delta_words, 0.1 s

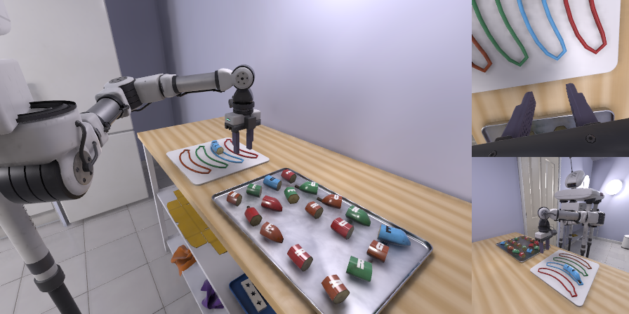R 19 294 686, -1 100 1, 80 0 61, 44. Base. Camera 379, -1 43 90, 100 2 0

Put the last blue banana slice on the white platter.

R right 33 down 1 near 45 ccw 3 B500500500
